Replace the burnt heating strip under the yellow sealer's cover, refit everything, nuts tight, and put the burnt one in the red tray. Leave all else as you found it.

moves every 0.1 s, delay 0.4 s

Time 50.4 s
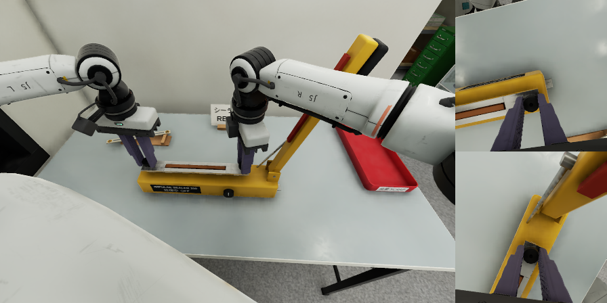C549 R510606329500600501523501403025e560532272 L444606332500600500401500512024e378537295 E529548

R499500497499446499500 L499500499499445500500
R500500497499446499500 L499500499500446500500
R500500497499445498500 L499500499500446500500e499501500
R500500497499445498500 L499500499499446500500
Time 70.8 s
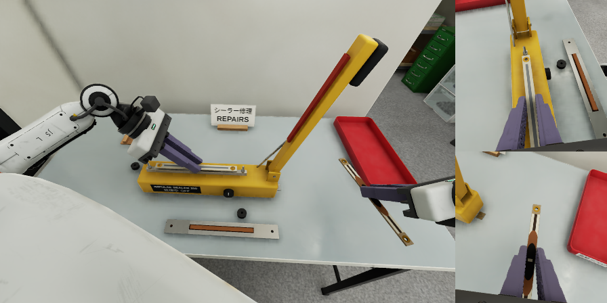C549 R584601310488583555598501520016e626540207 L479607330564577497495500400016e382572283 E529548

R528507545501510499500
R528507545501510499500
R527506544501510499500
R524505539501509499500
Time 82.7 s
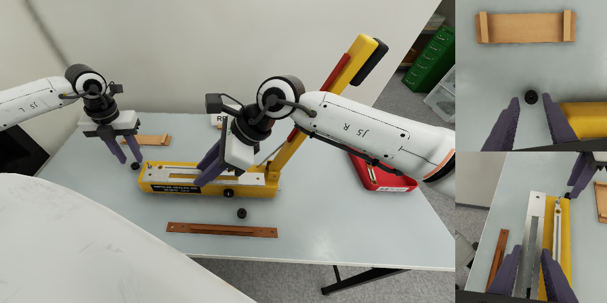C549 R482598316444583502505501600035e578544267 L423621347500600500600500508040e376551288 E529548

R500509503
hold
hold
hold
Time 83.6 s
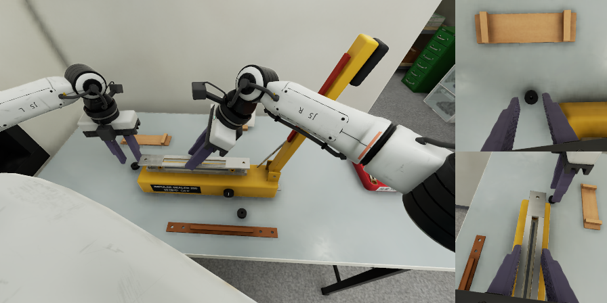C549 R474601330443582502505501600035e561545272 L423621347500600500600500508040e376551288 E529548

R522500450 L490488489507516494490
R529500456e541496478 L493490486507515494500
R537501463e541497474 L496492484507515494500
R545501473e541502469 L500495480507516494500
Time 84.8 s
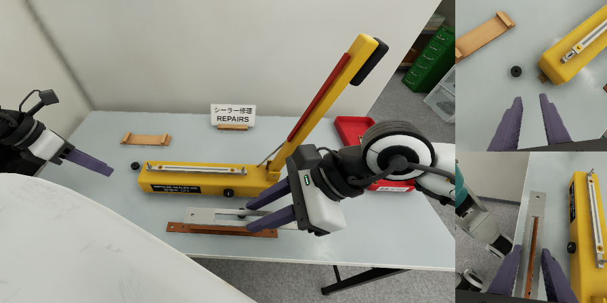C549 R511599290443582503505500600035e611543242 L416610329536591518580480443030e380579247 E529548

R537501494 L514502478506516494500
R521500497 L518503478507516494500
L523504477507516493500
L529505478507516493500e512504485
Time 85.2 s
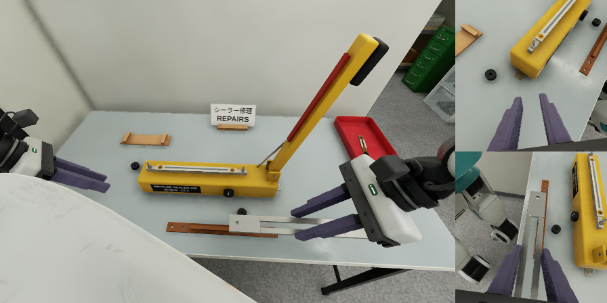C549 R537600286443582503505500600035e621544225 L420610316552584518559481422030e386583235 E529548

L534506481507516493500e505496485
R500500500 L538506483506516493500e504498490
L540506484506515493500
L541506487507515492500
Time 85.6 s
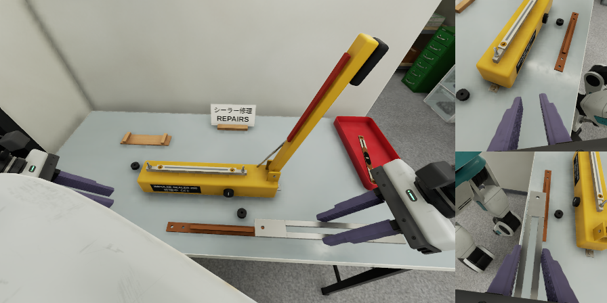C549 R547600285443582503505500600035e623544218 L428611307563576513537485408030e391586228 E529548

L542505488507515493500
L544505491505511495500
L547504494503506497500
L551503497
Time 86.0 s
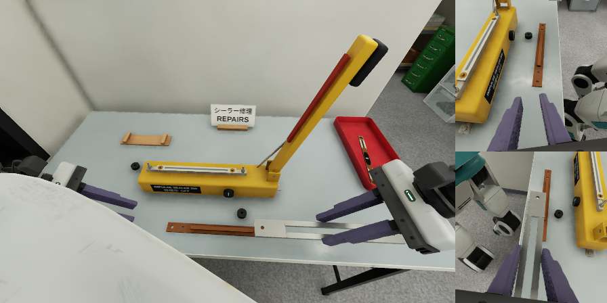C549 R547601285443582503505500600035e623545218 L444614299573568504512492401030e395587223 E529548

L553502500
L553502502e517519518
L551502502e520520520
L545501501e519517518
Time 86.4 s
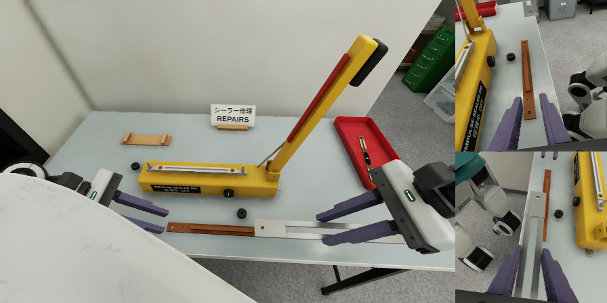C549 R547601285443582503505500600035e623545218 L464617295578562496495500400030e400592225 E529548

L535500501e517513514
L519500501e511507508
L506500501e504502502
hold
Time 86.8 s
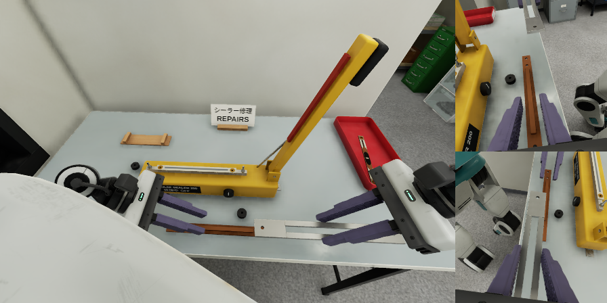C549 R547600285443582503505500600035e623544218 L487617295578562496495500400030e407600232 E529548

hold
hold
L499508500500501500500
L500515500
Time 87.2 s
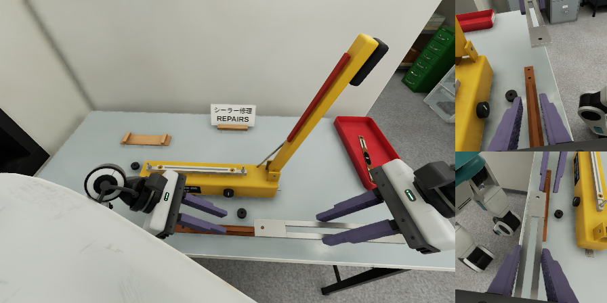C549 R547600285443582503505500600035e623544218 L497617295578562496495500400030e412604236 E529548

L500515500
L500513500
L500511500
L499510499
L499506500
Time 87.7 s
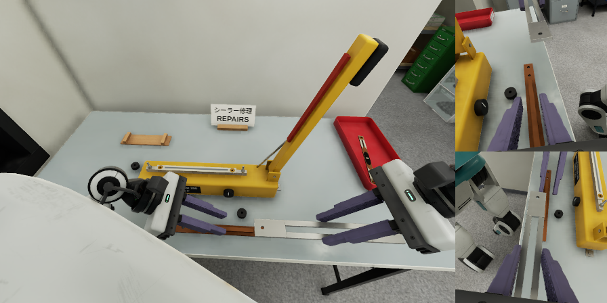C549 R547600285443582503505500600035e623544218 L497621295578562496494500400030e411603235 E529548

L500502500
hold
L500500500500500500470
hold
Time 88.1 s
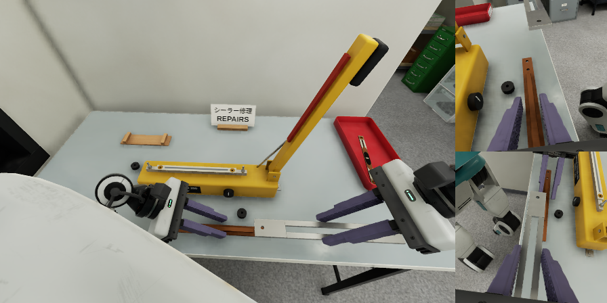C549 R547600285443582503505500600035e623544218 L497626295578562496494500400030e411603233 E529548

hold
hold
hold
hold
hold
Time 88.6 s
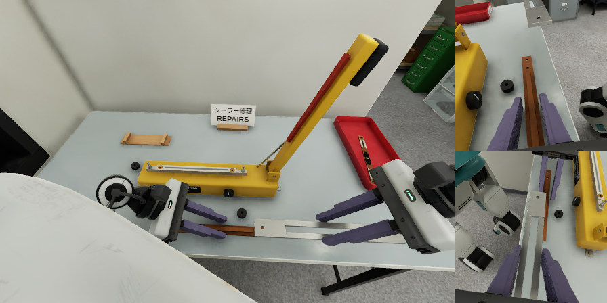C549 R547600285443582503505500600035e623544218 L497626295578562496494500400030e411603233 E529548

hold
L500490500
L500479501
L498469508e500505521
L495463516e500507534
L492462524e498506546
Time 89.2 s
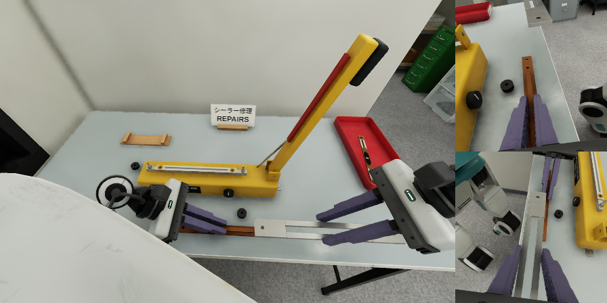C549 R547600285443582503505500600035e623544218 L497626295578562496494500400010e411603233 E529548

L490463529e497503552
L488467533e497498551
L484473536e487489547
L479482538e478482537
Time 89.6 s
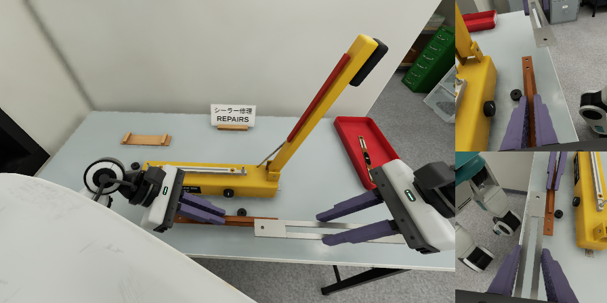C549 R547600285443582503505500600035e623545218 L496616298578562496495500400010e411605242 E529548

L476491539
L476496536500499500500
L479500531
L488506519
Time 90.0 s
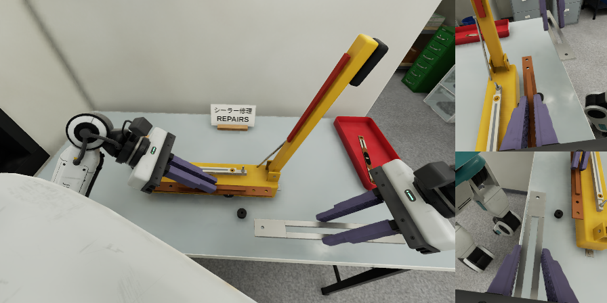C549 R547600285443582503505500600035e623544218 L490600313578562495494500400010e408603264 E529548

L495511508
L499509501
hold
hold
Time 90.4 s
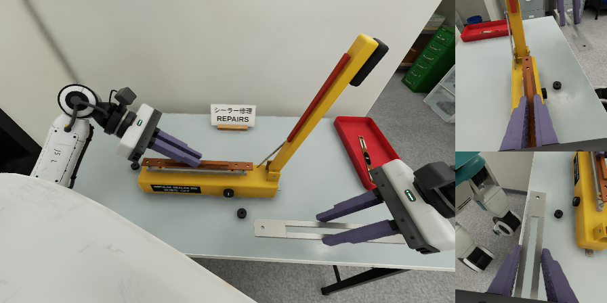C549 R547601285443582503505500600035e623544218 L481597327578562495494499400010e402597274 E529548

hold
L500501500
L500503500
L500504500500499499500
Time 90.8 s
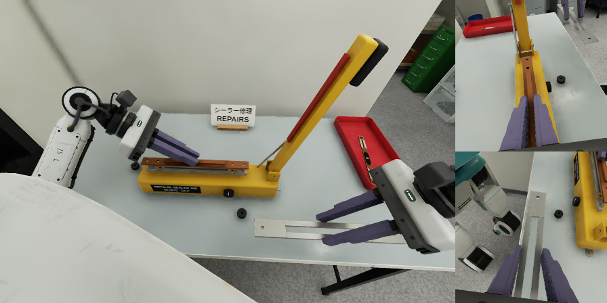C549 R547601285443582503505500600035e623545218 L479600330578562496495500400010e402598274 E529548

L500505500
L500505500
L500505500
L500505500
L500505500
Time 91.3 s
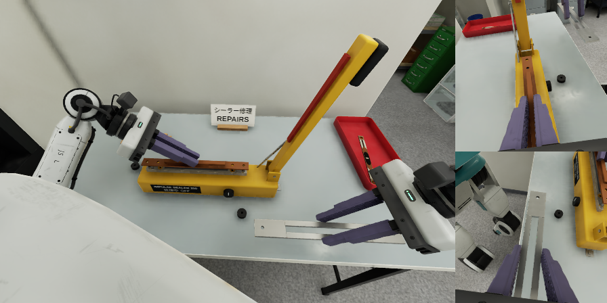C549 R547601285443582503505500600035e623545218 L479601330578562496495500400010e402598273 E529548

L500505500
L500505500
L500505500
L500505500
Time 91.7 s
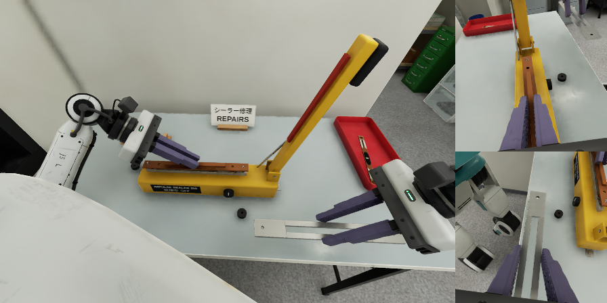C549 R547601285443582503505500600035e623545218 L479604330579562497496500400010e403599271 E529548

hold
L500501500
L500500500
hold
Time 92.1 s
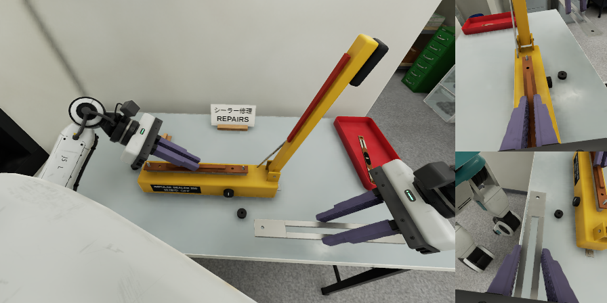C549 R547601285443582503505500600035e623545218 L479606330579562497496500400010e403599270 E529548

hold
L500500500500500500520
hold
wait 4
L500494500
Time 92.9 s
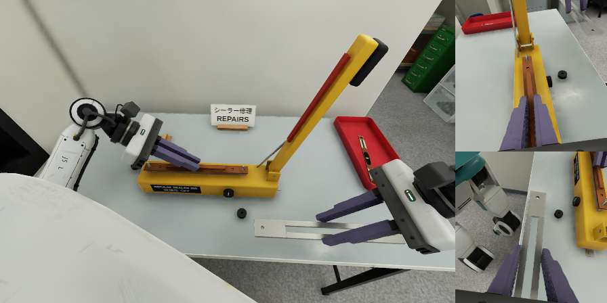C549 R547601285443582503505500600035e623544218 L479606330579562497496500400010e403599270 E529548

L500484500e501498508
L497476501500499501510
L492473502499497502500
R492500501 L485479505497494504500e480482511
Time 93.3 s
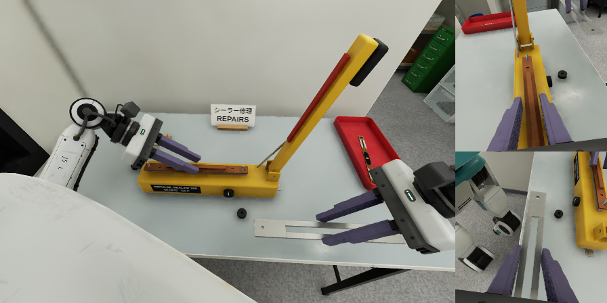C549 R547601285443582503505500600035e623545218 L479606330579562497496500400030e403599270 E529548

R477499503 L478491508495490507500e475479505
R462497505 L473500510493487509500
R453496506 L471503511493486509500
R449497506e484497535 L470503511494486509500e484485498
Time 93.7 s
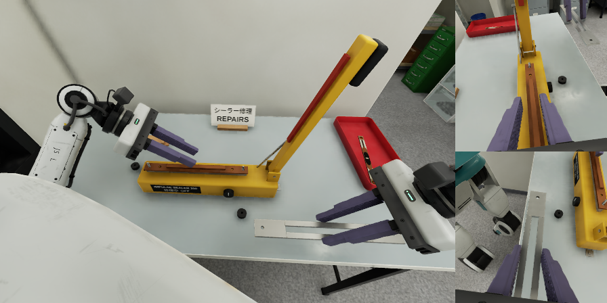C549 R547601285443582503505500600035e623545218 L477597331578563498498499400031e401597274 E529548

R449497506e481496536 L470503510494486509500e479479498
R449496506e477497536 L470503510494486510500e482480500
R449496507e473498537 L470503510494486510500
R449497508e469498537 L470502510494486509500
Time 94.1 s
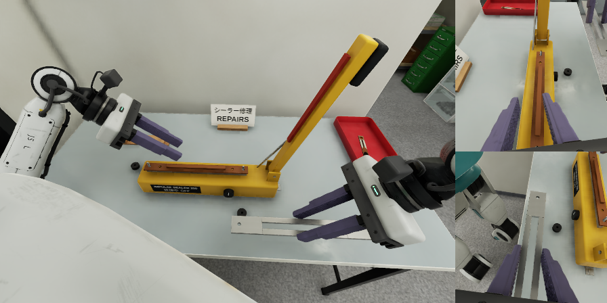C549 R533600287444583502505500600035e620545228 L466595335569572505517491402040e393589276 E529548

R449497510e467497535 L469503510493486509500e486480502
R452497515 L469503510493486510500e483474502
R457498524 L470502509494486510500e488479503
R464500534 L471502509494486509500e491482504
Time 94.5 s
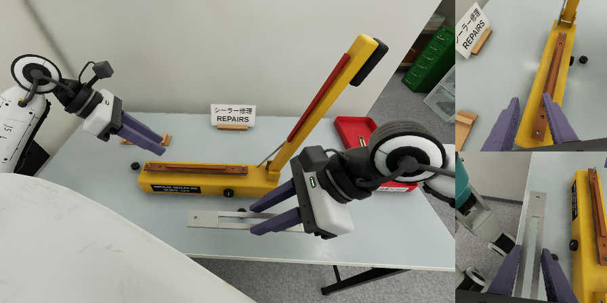C549 R510599289444583502505501600035e609543245 L453596339556582511539486409040e385581275 E529548

R472500542 L471504508494486509500e490478504
R479500547 L473506507494486510500e491478504
R484500549 L478510506494486510500e494483505
R487502549 L483517504494486509500
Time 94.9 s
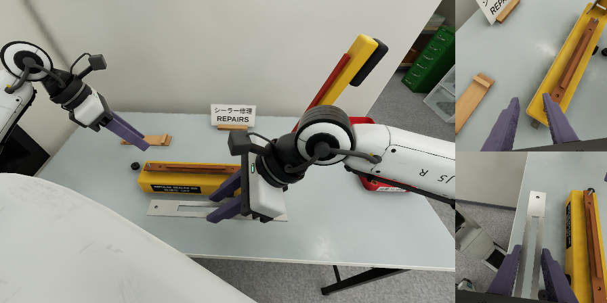C549 R489598296444583502505501600035e593542260 L440597344541590513559485421040e380573277 E529548

R489502546 L488524502493486509500
R492504534 L492528500494486509500
R497510518 L495530499494486510500
R501511506 L498530499494487509500
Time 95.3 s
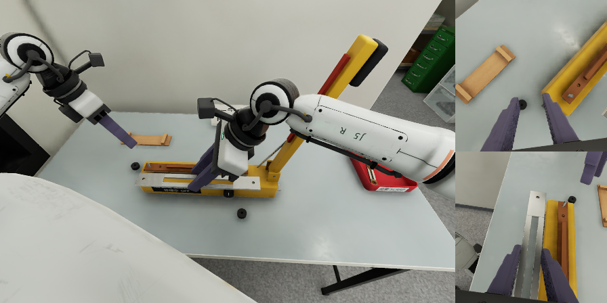C549 R478598316443582502504501600035e575543268 L428600347525596512577488437040e376564279 E529548

R502506502 L499528499495488508500
L498521499496491506500
L499509499
L500501500500499500500
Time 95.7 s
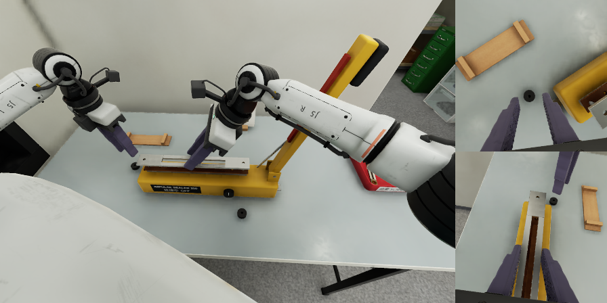C549 R474601330443582502505501600035e562545272 L424612347509599505590494456040e376559282 E529548

hold
hold
R500500500
R500501500
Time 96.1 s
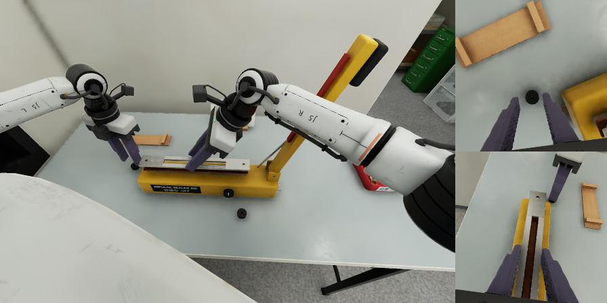C549 R474602330443582503505500600035e562546271 L423621347500600500595500469040e376551288 E529548

R500503500
R500504500
R500504500
R500504500
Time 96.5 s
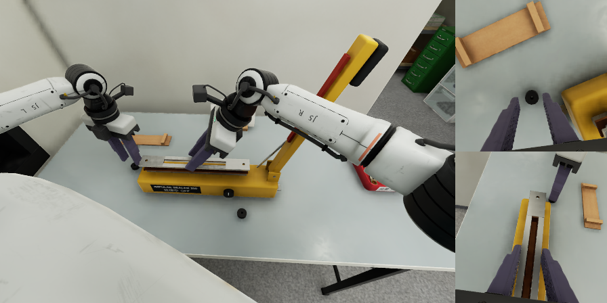C549 R474602330443582503505500600035e562546271 L423621347500600500595500469040e376552288 E529548

R499504500
R499504500
R500503500
R502501501
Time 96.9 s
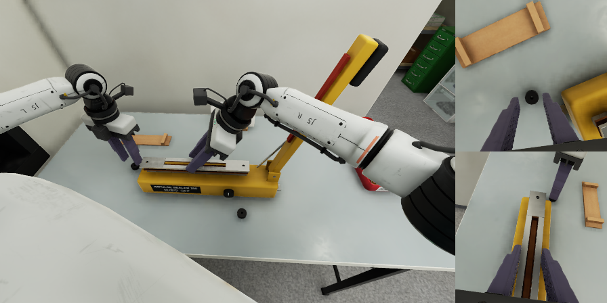C549 R474604330443582502505500600035e561547271 L423621347500600500595500469040e376552288 E529548

R502502501
R500503500
R499504499
R499505499
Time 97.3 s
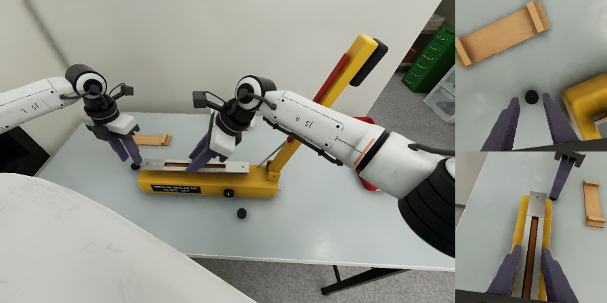C549 R474606330443582503505500600035e561547271 L423621347500600500595500469040e376552288 E529548

hold
R501500500
hold
hold
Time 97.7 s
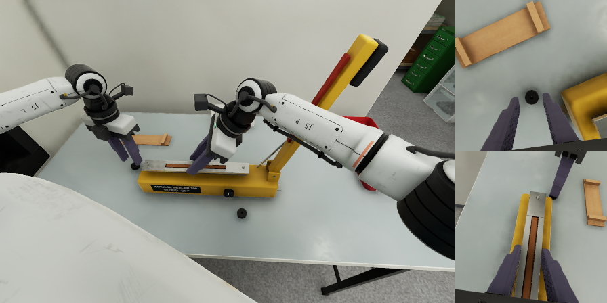C549 R474607330443582503505500600035e561548271 L423621347500600500595500469040e376552288 E529548

hold
R500500500500500499513
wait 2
R500500500
hold
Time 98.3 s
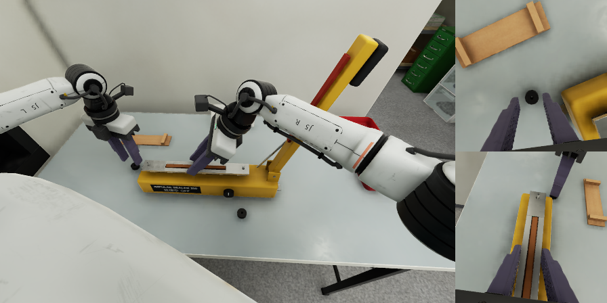C549 R475607330443582503505500600035e561549271 L423621347500600500595500469040e376552288 E529548

hold
R500494500
R500485500
R503477498500499499492
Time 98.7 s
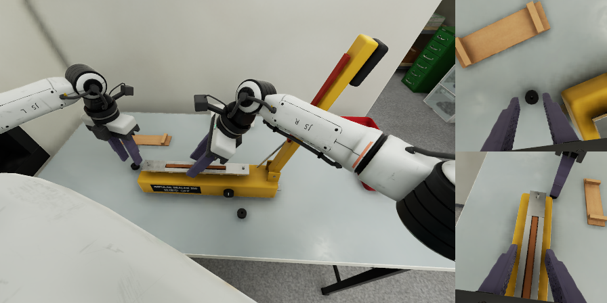C549 R475607330443582502505500600048e561548271 L423621347500600500595500469040e376552288 E529548

R508475494501498497500
R515481489501496493500
R523493483501494488500
R529502478501492485500
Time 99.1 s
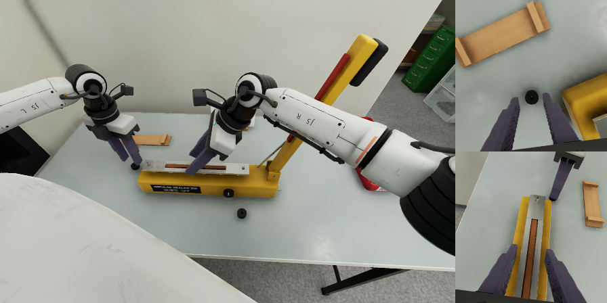C549 R475603330444583502505500600048e561547271 L423621347500600500595500469040e376552288 E529548

R531505477502492484500
R531504478502492484500
R531504478501492484500
R530504478501492485500
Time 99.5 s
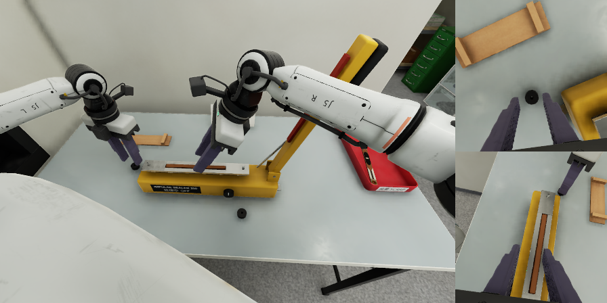C549 R481597326453588501499498600040e565539271 L423621347500600500595500469040e376552288 E529548

R530504479501491485500
R528507481501492485500
R524513484501494487500
R516524488500496491500
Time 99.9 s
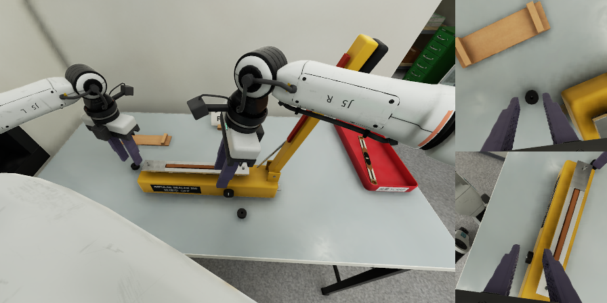C549 R496599314478597499485497599040e571532270 L423621347500600500595500469040e376552288 E529548

R509538494500498496500
R503542497
R501536498
R500524499
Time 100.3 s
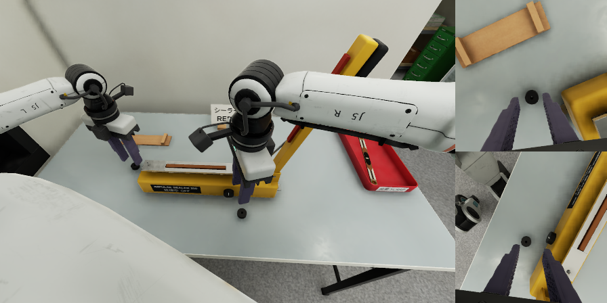C549 R507603307498600500474499596040e573527269 L423621347500600500595500469040e376552288 E529548

R499511500
R499502501500500500500
hold
hold
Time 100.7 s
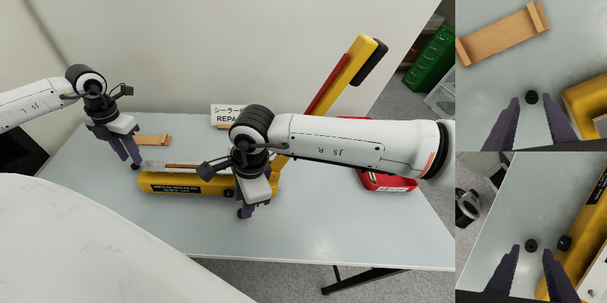C549 R509620305500600500473500596040e573534270 L423621347500600500595500469040e376552288 E529548

R500501500500494500500 L500502500500494500500
R500503500500488500500 L500504499500487500500
R500505500500485500500 L500505499500484500500
R500505500500484500500 L501505499500484500500
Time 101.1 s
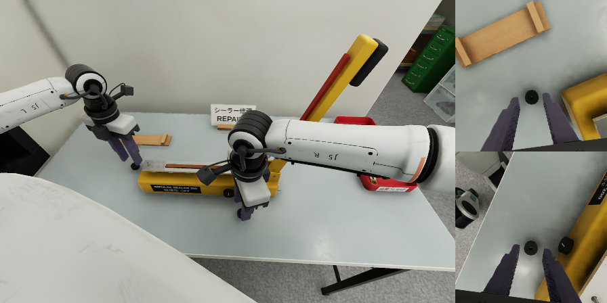C549 R509621305500600500473500596040e573536270 L423621347500600500595500469040e376552288 E529548

R500505500500484500500 L501505500500484500500
R500506500500485500500 L500505500500484500500
R500507500500489499500 L500507500500488500500
R501509499500494499500 L500510499500494500500
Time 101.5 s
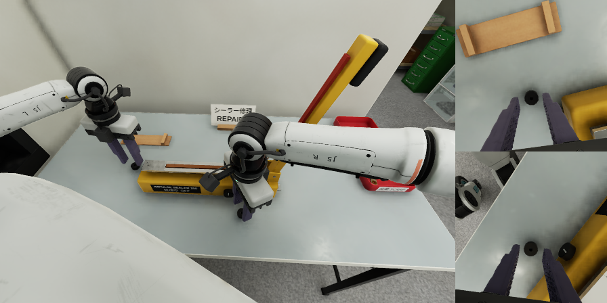C549 R509623305500600500456500590040e572536270 L423623346500600500599500487040e376553288 E529548

R500512499 L500512499500498500500
R500512500 L500512500e500498501
R500507500 L500508501
R500502500
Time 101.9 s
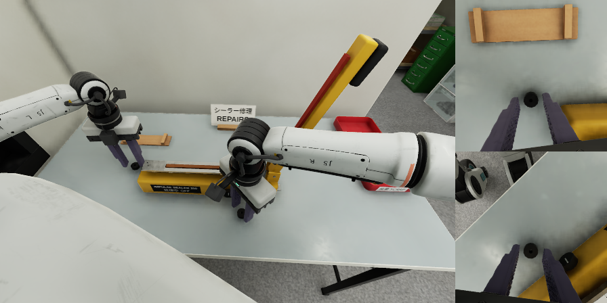C549 R509625306500600500439500580040e572538270 L423626346500600500600500507040e377554287 E529548

hold
R500500500500500500460 L500499500500500500460
hold
hold
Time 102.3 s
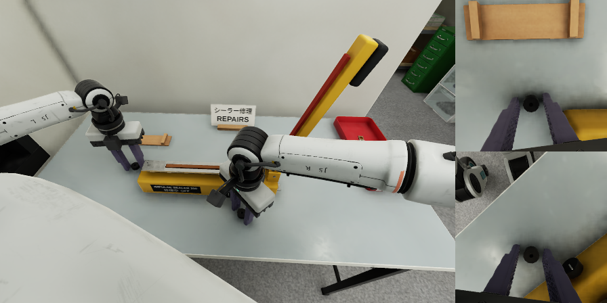C549 R509629305500600500439500579040e571540270 L423630346500600500600500508040e377554288 E529548

hold
hold
hold
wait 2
R500491500500498500500 L500489500500495500500
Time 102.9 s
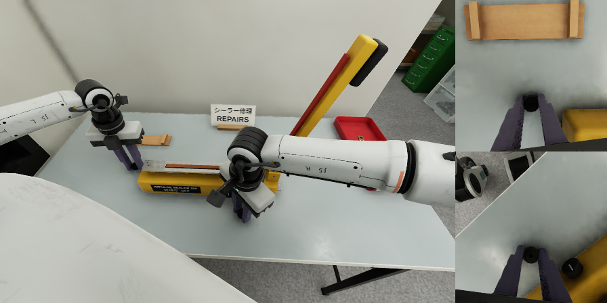C549 R509629305500600500439500579024e571540270 L423630346500600500600500508024e377554288 E529548

R500481500500495500500 L500476500500490500500
R500471500500491500500 L500469499500487500500
R500465500500487500500 L500467499500484500500
R500462500499486500500 L500465500500482500500
R500462500499486500500 L500465500500482500500
R500466504500485500500 L503468498499483500500
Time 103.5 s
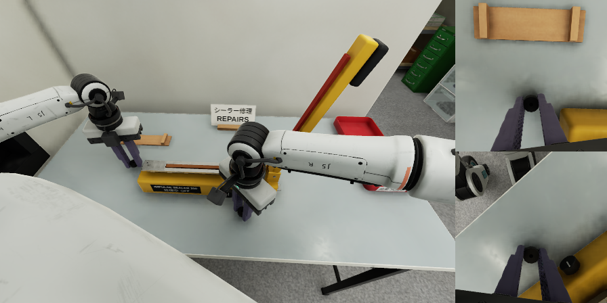C549 R509625305500600500436500577024e572538270 L423624346500600500599500515023e377554287 E529548

R500471509500485500500 L506472496499483501500
R501480519499486500500 L514480491500483501500
R501489528500486500500 L522489485500482500500
R501496534500486500500 L527496481499482499500
